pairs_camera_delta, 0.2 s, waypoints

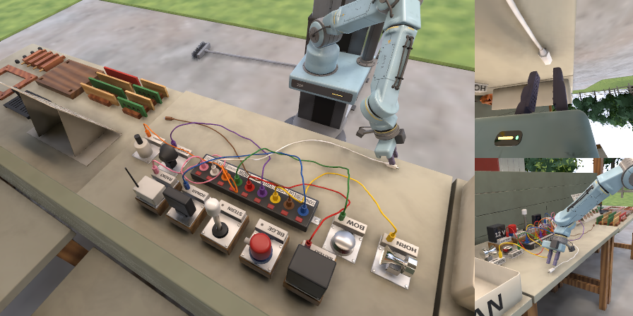R 510 -9 884, 49 74 46, 54 -68 50, 24. Camera 768, -9 -63 -77

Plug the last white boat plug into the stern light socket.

position x=+2 y=+14 z=+17 rotation rx=+0.6 ry=+0.5 rz=+0.9
